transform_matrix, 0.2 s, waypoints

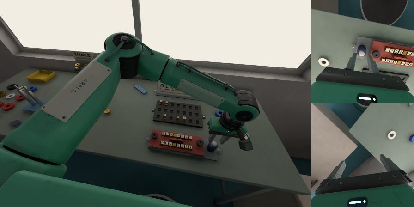R 429 -549 231, -1 0 -100, 58 81 -1, 110. L 418 -199 90, 0 1 -100, 1 100 1, 36. Base. Camera 134 9 562, 69 12 -72, 17 -99 0
right matrix: -0.812 0.584 -0.005 0.429 0.584 0.812 -0.005 -0.549 0.002 -0.007 -1.000 0.231; gripper: 0.110
left matrix: -1.000 0.010 0.002 0.418 0.010 1.000 0.005 -0.199 -0.002 0.005 -1.000 0.090; gripper: 0.036
base: 0.000 0.000 0.000

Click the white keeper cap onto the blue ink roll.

right matrix: -0.812 0.583 -0.005 0.429 0.583 0.812 -0.005 -0.549 0.001 -0.007 -1.000 0.231
left matrix: -1.000 0.010 0.001 0.416 0.010 1.000 0.005 -0.181 -0.001 0.005 -1.000 0.132; gripper: 0.048
